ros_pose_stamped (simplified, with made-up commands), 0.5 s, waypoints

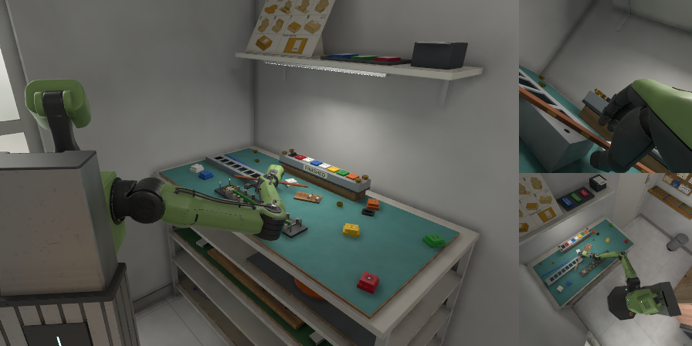R 577 -584 877, 64 -27 -72, 67 -28 69, 36, tips 15 22 125, 24 73 125, 6 73 125, -10 40 66. Base. Camera -734 -391 1483, 91 -9 -40, -9 -100 1
pose: {position: {x: 0.5773, y: -0.5840, z: 0.8765}, orientation: {x: 0.772, y: 0.515, z: 0.205, w: 0.312}}
gripper: {position: 0.0361}
thumb: {thumb_x: 0.0145, thumb_y: 0.0215, thumb_z: 0.1247}
index: {index_x: 0.0236, index_y: 0.0725, index_z: 0.1251}
middle: {middle_x: 0.0062, middle_y: 0.0727, middle_z: 0.1251}
ring: {ring_x: -0.0100, ring_y: 0.0404, ring_z: 0.0658}
base: {forward: 0.0000, left: 0.0000, turn_left: 0.000}

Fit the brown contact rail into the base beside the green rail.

pose: {position: {x: 0.5795, y: -0.5845, z: 0.8730}, orientation: {x: 0.771, y: 0.516, z: 0.209, w: 0.310}}
gripper: {position: 0.0339}
thumb: {thumb_x: 0.0145, thumb_y: 0.0250, thumb_z: 0.1247}
index: {index_x: 0.0236, index_y: 0.0705, index_z: 0.1251}
middle: {middle_x: 0.0062, middle_y: 0.0702, middle_z: 0.1251}
ring: {ring_x: -0.0100, ring_y: 0.0405, ring_z: 0.0652}
base: {forward: 0.0001, left: 0.0000, turn_left: 0.000}
